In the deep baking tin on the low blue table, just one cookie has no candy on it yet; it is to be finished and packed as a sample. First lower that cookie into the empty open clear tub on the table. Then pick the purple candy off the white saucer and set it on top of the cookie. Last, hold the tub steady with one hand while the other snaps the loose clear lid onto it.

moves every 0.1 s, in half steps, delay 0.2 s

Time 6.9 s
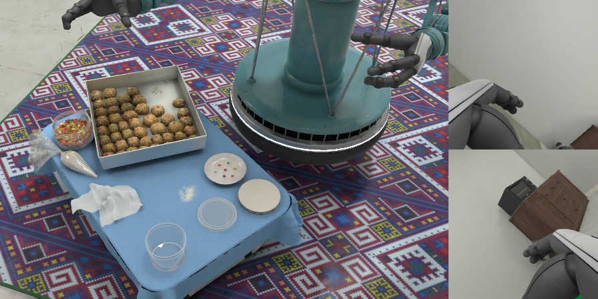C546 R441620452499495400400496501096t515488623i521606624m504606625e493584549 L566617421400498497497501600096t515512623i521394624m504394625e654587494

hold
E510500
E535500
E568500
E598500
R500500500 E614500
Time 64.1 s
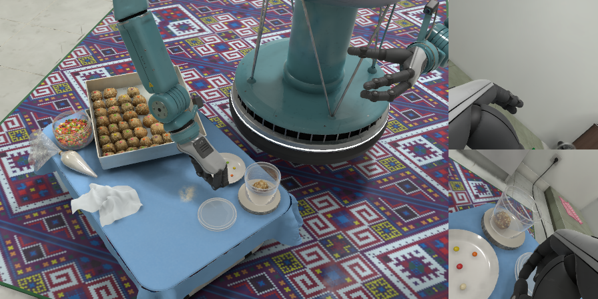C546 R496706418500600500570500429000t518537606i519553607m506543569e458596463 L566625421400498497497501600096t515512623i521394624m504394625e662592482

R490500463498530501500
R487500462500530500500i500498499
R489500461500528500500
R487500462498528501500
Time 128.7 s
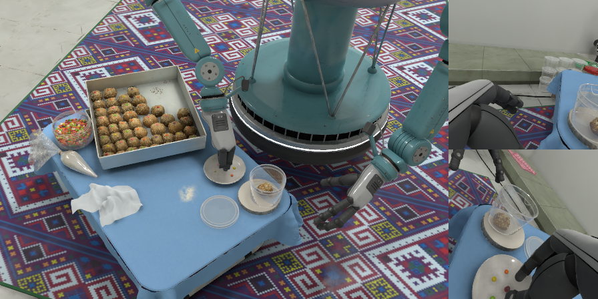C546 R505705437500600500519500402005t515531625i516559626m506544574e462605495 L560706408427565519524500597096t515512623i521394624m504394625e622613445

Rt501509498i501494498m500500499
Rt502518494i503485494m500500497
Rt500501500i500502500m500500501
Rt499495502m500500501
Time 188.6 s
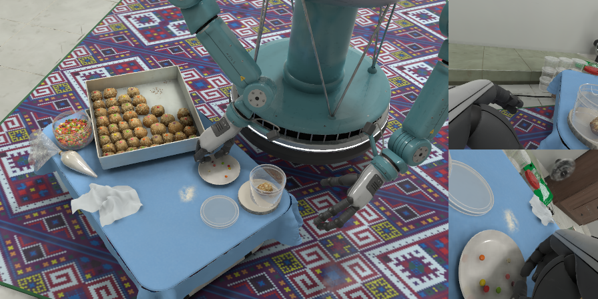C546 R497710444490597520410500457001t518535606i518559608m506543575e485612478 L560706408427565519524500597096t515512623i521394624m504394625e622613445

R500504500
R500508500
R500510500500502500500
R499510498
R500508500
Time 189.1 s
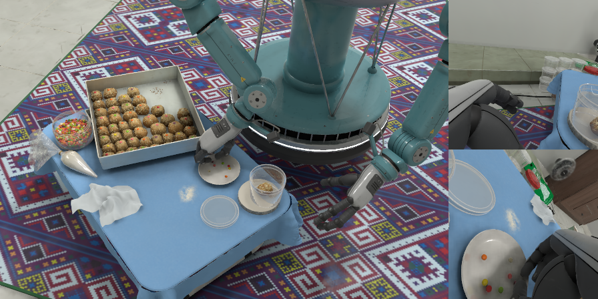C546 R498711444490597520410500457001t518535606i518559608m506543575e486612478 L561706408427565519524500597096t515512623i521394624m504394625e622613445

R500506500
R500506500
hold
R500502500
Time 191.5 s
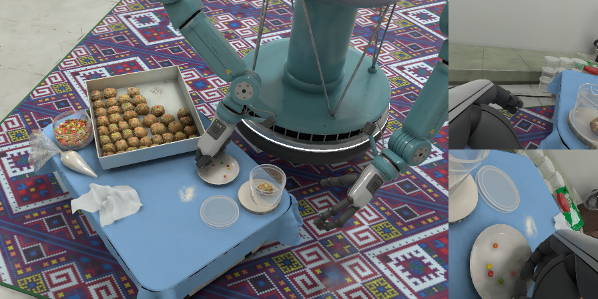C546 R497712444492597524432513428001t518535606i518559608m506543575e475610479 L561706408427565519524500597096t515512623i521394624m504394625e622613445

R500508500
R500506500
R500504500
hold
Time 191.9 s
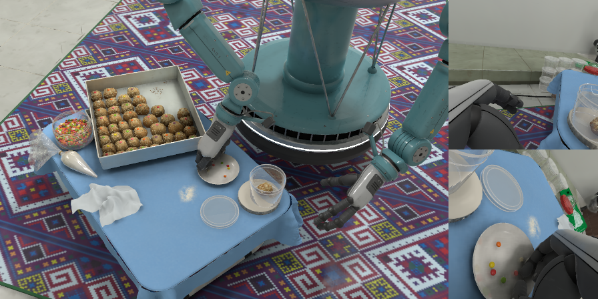C546 R497713444492597524432513427001t518535606i518559608m506543575e476610479 L560706408427565519525500597096t515512623i521394624m504394625e622613445

R500502500
hold
hold
hold
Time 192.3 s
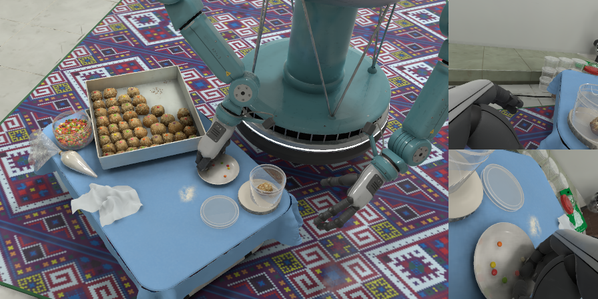C546 R497713444492597524432513427001t518535606i518559608m506543575e477610479 L560706408427565519525500597096t515512623i521394624m504394625e622613445

hold
R500502500495500504500t500502500i500497500
R501500502493500508500t500504500i501495500
R501500502495500506500i501495500
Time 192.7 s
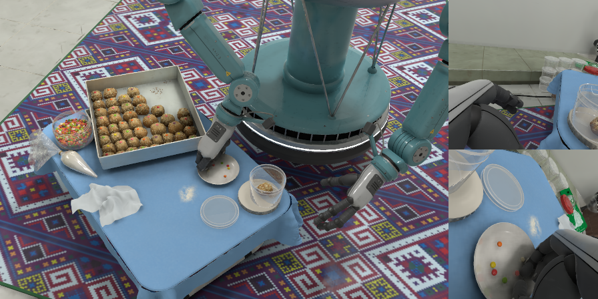C546 R497713444491597523432511427001t518535606i518559608m506543575e477610479 L561706408427565519525500597096t515512623i521394624m504394625e622613445

Ri501495499
Rt500502500i500496499
Rt500497500i500499500
R500502500t500499499i500499499m500500498
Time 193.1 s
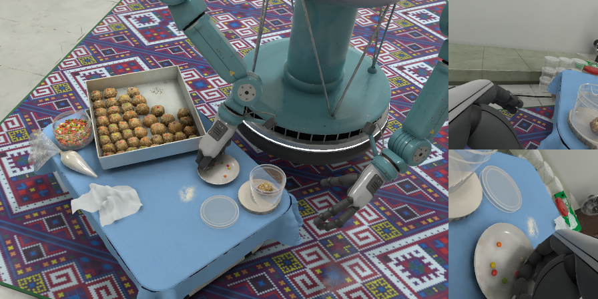C546 R497713444488597521432508427000t517538606i519554608m506543575e478611479 L560706408427565519525500597096t515512623i521394624m504394625e622613445

Rm500500497
R502500499t500501499i500498499m500500497
Rm500500497
hold
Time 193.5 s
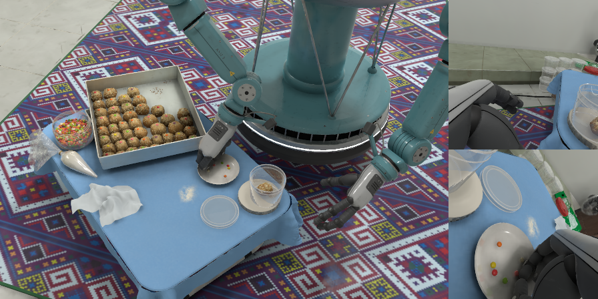C546 R497714444489597521432508427000t517537605i519553607m506543572e478611479 L560706408427565519524500597096t515512623i521394624m504394625e622613445

Rm500500498
hold
hold
hold
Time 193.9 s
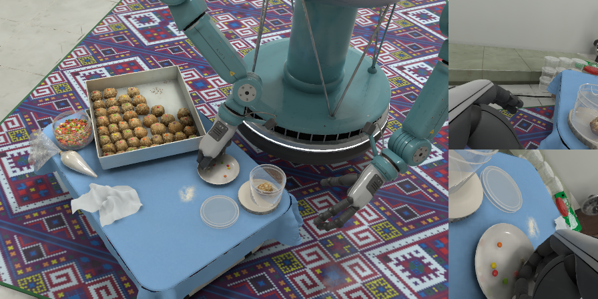C546 R497713444488597521432508427000t517538605i519551607m506543570e478611479 L560706408427565519525500597096t515512623i521394624m504394625e622613445

Rt500501500
hold
hold
R502498499i500499500
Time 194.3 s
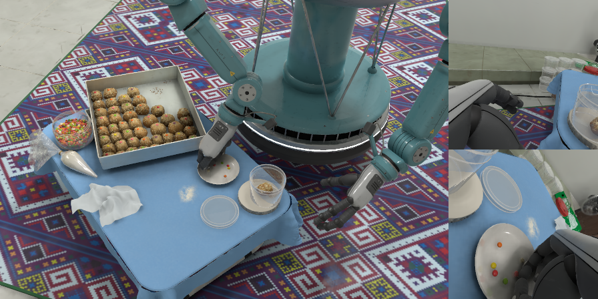C546 R497713444488597521432508427000t517538605i519551607m506543569e478611479 L561706408427565519525500597096t515512623i521394624m504394625e622613445

R500494497
R502490496
R502488496
R500488497t500501500
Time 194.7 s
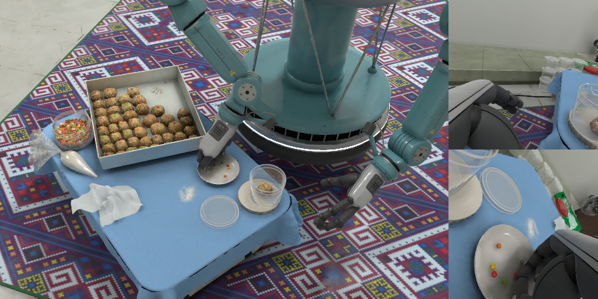C546 R497712443489597521432508427000t517538605i519551607m506543569e478610479 L561706408427565519524500597096t515512623i521394624m504394625e622613445

R500490497
hold
hold
Ri500499500
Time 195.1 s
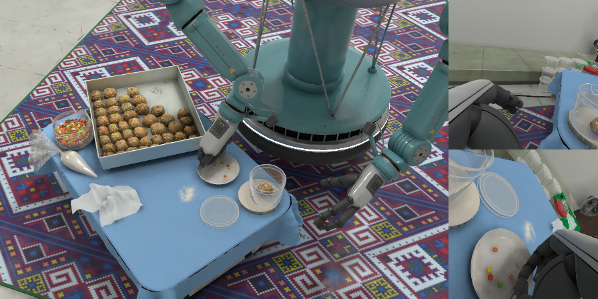C546 R497710443488597521432508427000t517538606i519551607m506543569e476610479 L560706408427565519524500597096t515512623i521394624m504394625e622613445

hold
R498498504503502500500
R494496509506504501500
R491496511507504502500t500501500
R491496511508504501500
R495496506
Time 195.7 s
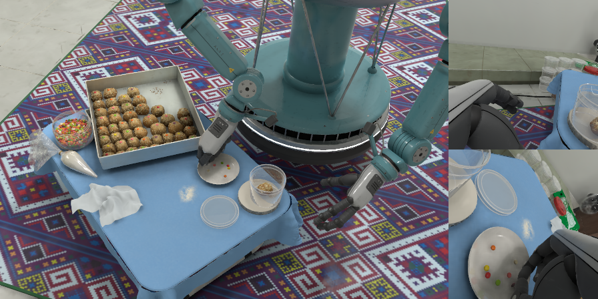C546 R496710444488596524430509429000t517538606i519551607m506543569e476610479 L560706408427565519525500597096t515512623i521394624m504394625e622613445

hold
R498498501
hold
hold
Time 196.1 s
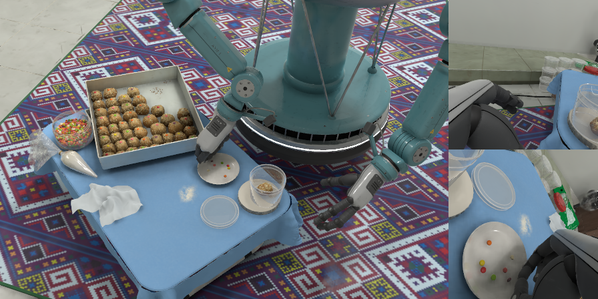C546 R496709445488596527430511430000t517538606i519551608m506543569e475610480 L560706408427565519525500597096t515512623i521394624m504394625e622613445

R500506500501500502500
R497510500
R498510501
R500508500
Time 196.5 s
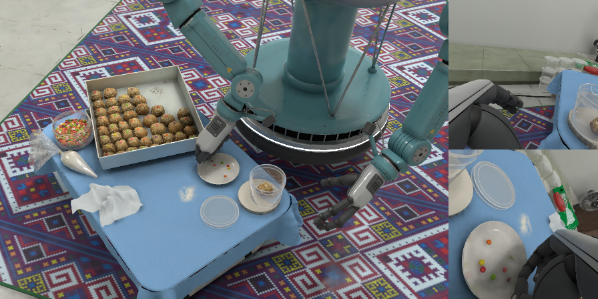C546 R495710445488595527429511430000t517538606i519551608m506543569e476610479 L560706408427565519525500597096t515512623i521394624m504394625e622613445

R502508499
R502508499
R500506500
R502504499
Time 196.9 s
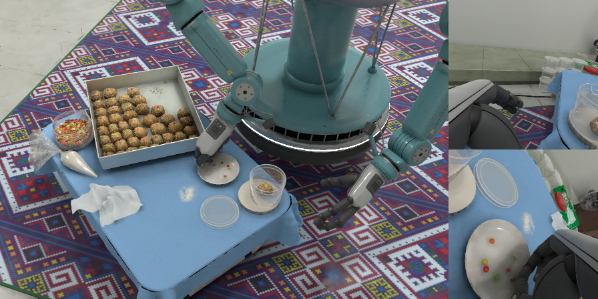C546 R495712445488595527430511430000t517538606i519551608m506543569e477610479 L560706408427565519525500597096t515512623i521394624m504394625e622613445

R502504499
R503502498
R503502498
R503502498
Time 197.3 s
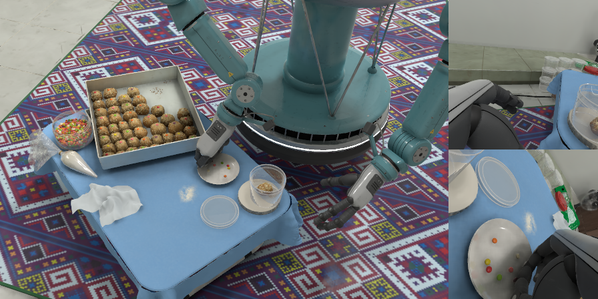C546 R496713445488595527430511430000t517538606i519551607m506543569e478611479 L561706408427565519525500597096t515512623i521394624m504394625e622613445

R505502496494500499500
R505502496492500499500
R503502498490500497500
R503502498490502497500
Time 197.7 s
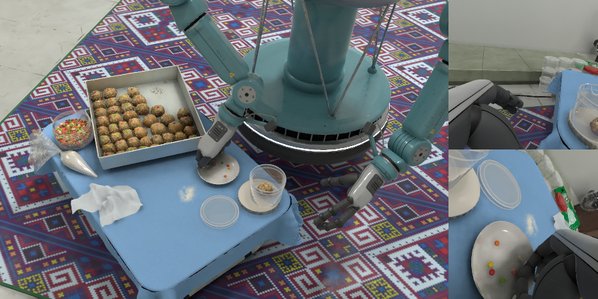C546 R497713444488596524430509430000t517538606i519551608m506543569e479611479 L561706408427565519525500597096t515512623i521394624m504394625e622613445

R503502498490502497500
R505500496490500497500
R502500496493500498500
R503500498
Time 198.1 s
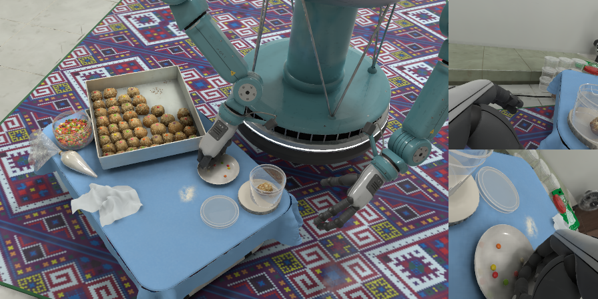C546 R497713443490598517429506430000t517538606i519551608m506543569e479611480 L560706408427565519525500597096t515512623i521394624m504394625e622613445

R503500498
hold
R500498500
R498496501
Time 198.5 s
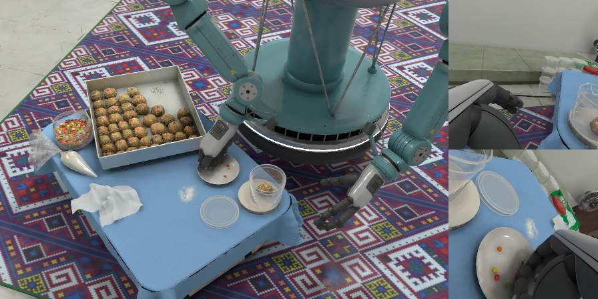C546 R498713443491598516429505430000t517538606i519551608m506543569e479611480 L560706408427565519525500597096t515512623i521394624m504394625e622613445

R497492502495500496500
R497488502489500495500
R497486502486500495500
R500488503487500492500e477494509
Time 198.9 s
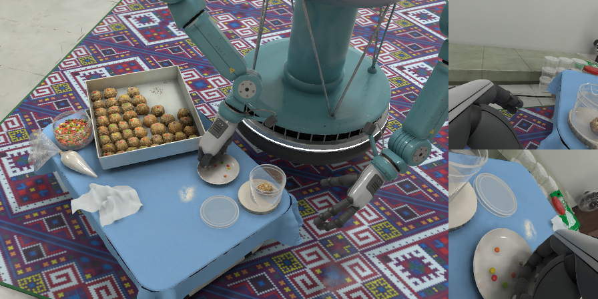C546 R498712443493599513429504430000t517538606i519551608m506543569e476610482 L560706408427565519524500597096t515512623i521394624m504394625e622613445

R500492503488500494500
R500494500489500495500
hold
R500498500
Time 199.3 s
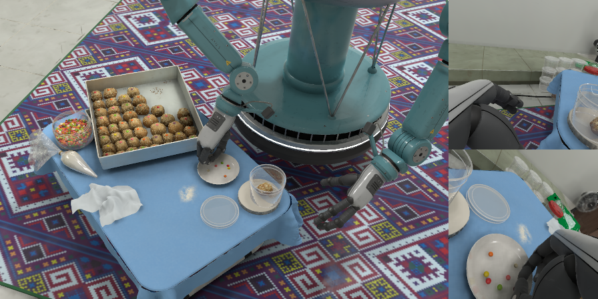C546 R498710443497600504429501429000t517538606i519551608m506543569e473610484 L561706408427565519524500597096t515512623i521394624m504394625e622613445

hold
hold
hold
R499502508506496501500
R499504516514490502500
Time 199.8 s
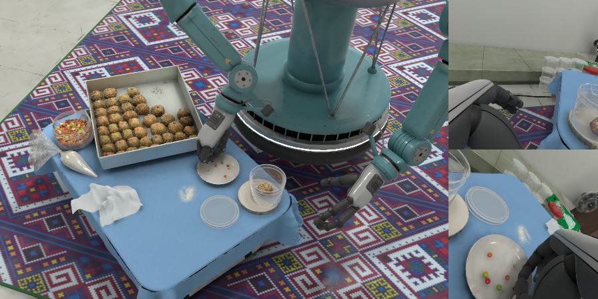C546 R498709443497600503429500429000t517538606i519551608m506543569e472609484 L560706408427565519525500597096t515512623i521394624m504394625e622613445

R500504520517488503500
R500504517518488501500
R498508511521492495500
R496510505521498487500
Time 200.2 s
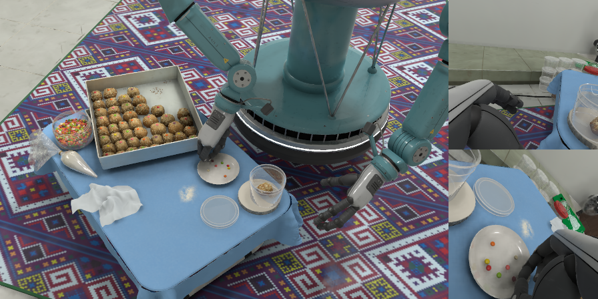C546 R498710447495599514435507425000t517538606i519551608m506543569e471609484 L560706408427565519524500597096t515512623i521394624m504394625e622613445

R496508501518500484500
R499506498515500487500
R500506497511500492500
R500504497506500495500
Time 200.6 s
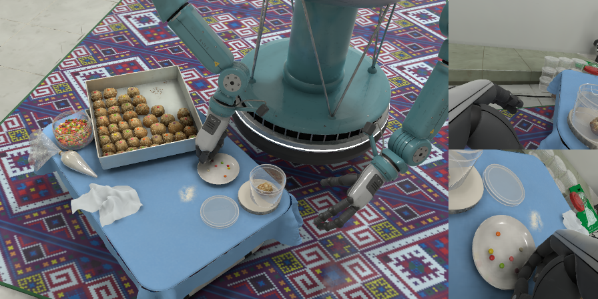C546 R497712448504596527437524426000t517538606i519551608m506543569e468607482 L561706408427565519524500597096t515512623i521394624m504394625e622613445

R503504498502500499500t501501500
R503504498497500502500
R506504498494500505500
R506504498490500507500
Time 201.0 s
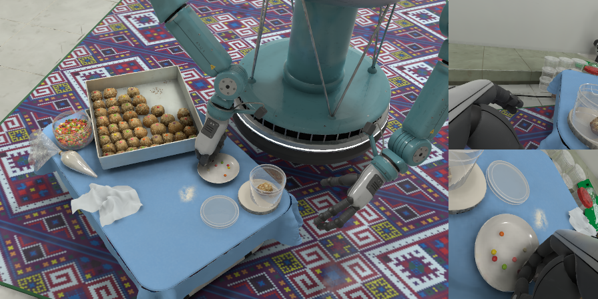C546 R498713447505596529438526426000t517539606i519551608m506543569e469608481 L561706408427565519524500597096t515512623i521394624m504394625e622613445

R508504497488500511500i500499499
R508502497488500511500t500501500e520508497
R509502496487500509500
R506502495487500509500i500499500
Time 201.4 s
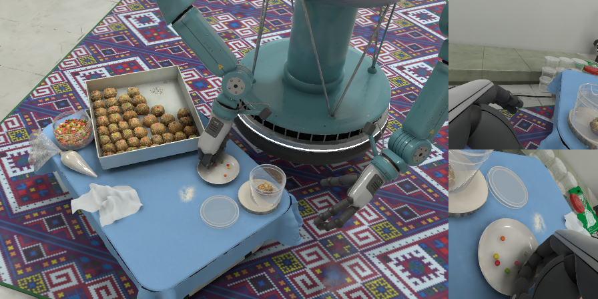C546 R499713446499598521436516425000t518539606i519551607m506543569e472609482 L560706408427565519525500597096t515512623i521394624m504394625e622613445

R509500496491500509500
R508500494495500506500
R508500494497506502500
R508500494498512501500
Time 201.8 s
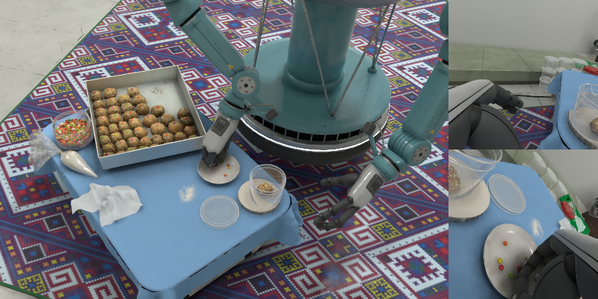C546 R500713445494599515436507424000t517539606i519551608m506543569e476610482 L560706408427565519525500597096t515512623i521394624m504394625e622613445

R509500491500518500500
R507502490500522500500
R507500490500522500500
R506500491500518500500
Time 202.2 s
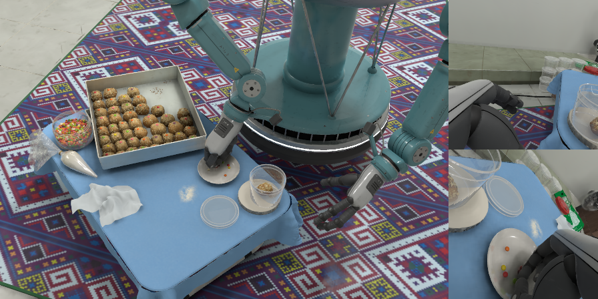C546 R502713443495599515427507432000t517539606i519551607m506543569e480611481 L561706408427565519525500597096t515512623i521394624m504394625e622613445

R505500494500510500500
hold
R500498500498502501500
R500496500497500502500
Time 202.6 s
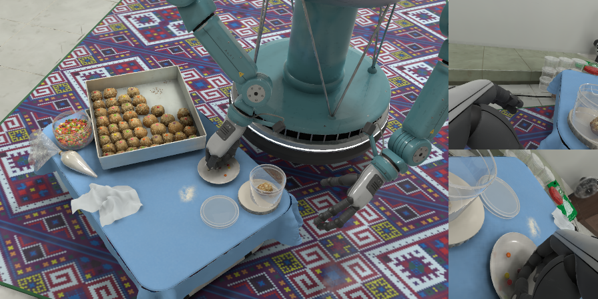C546 R503713442496599515421507439000t517539606i519551608m506543569e483612480 L561706408427565519524500597096t515512623i521394624m504394625e622613445

R500492500493498500500
R500488500488496497500
R500486500485496496500
R500486500484496499500
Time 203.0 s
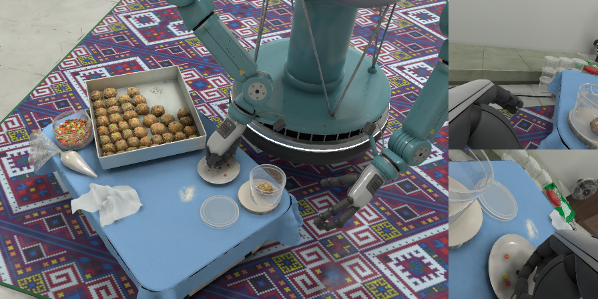C546 R503712442497599510422504438000t517539606i519551608m506543569e481612481 L561706408427565519525500597096t515512623i521394624m504394625e622613445

R500488500490498500500
R500492500
hold
hold
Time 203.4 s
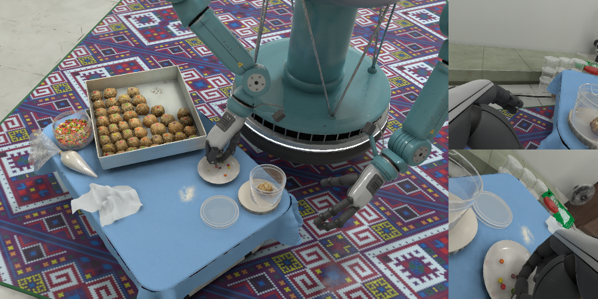C546 R503709441497600503423499436000t517539606i519551608m506543569e479611484 L560706408427565519524500597096t515512623i521394624m504394625e622613445

hold
R499500498500488500500e487496492
R496500495499476498500t501499500i500503500m500500502
R495500494499470498500t500496500i499507500
R497498492500466500500i499508500m500500502
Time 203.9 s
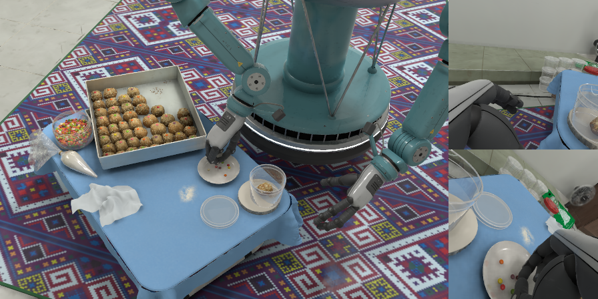C546 R503709441497600502427499432000t517539606i519551608m506543569e476611483 L560706408427565519525500597096t515512623i521394624m504394625e622613445

R496498491500464500500m500500502
R496500491500466497500m500500502
R495500494500468497500m500500502
R496498495499472498500m500500502
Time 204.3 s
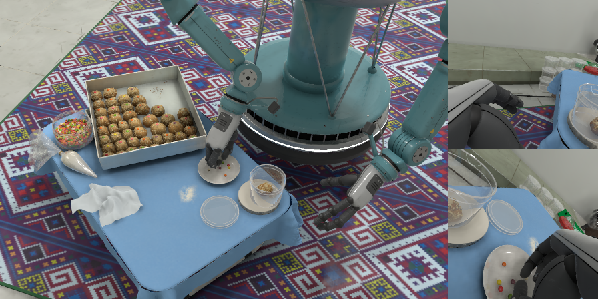C546 R502709439497600501446499416001t517535606i518559608m506543572e470609482 L561706408427565519524500597096t515512623i521394624m504394625e622613445

R499498496500484500500
R499500498
hold
hold
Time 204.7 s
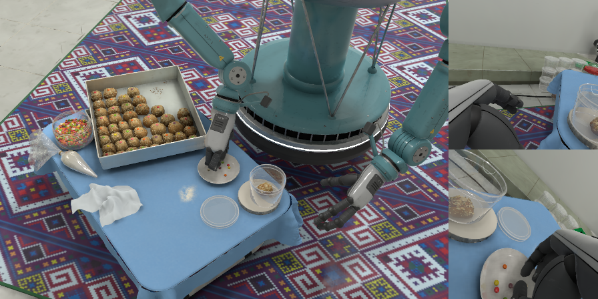C546 R502708438498600501460500409002t517535606i518559608m506543574e468607482 L561706408427565519524500597096t515512623i521394624m504394625e622613445

R500504500500508500500
R500506500500518500500e516506495
R500508500500526500500
R500510500500528500500
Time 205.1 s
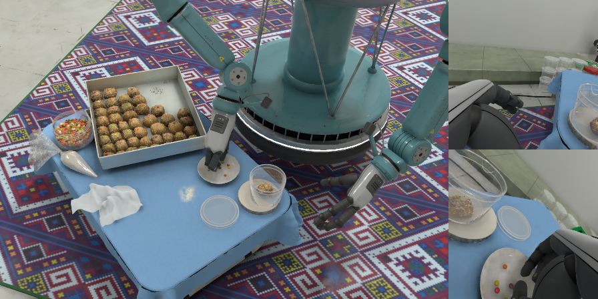C546 R502709438498600501454500411002t517535606i518559608m506543574e469608481 L561706408427565519524500597096t515512623i521394624m504394625e622613445

R501514502500526500500
R501514502498522501500
R501514502
R499510498500504500500
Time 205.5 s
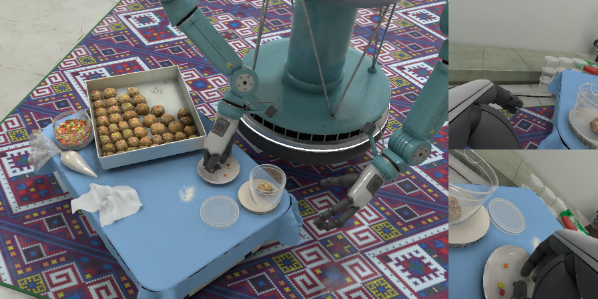C546 R502712439498600501438500421002t517535606i518559608m506543574e475610482 L560706408427565519525500597096t515512623i521394624m504394625e622613445

R500508497
R500506500
hold
R500502500
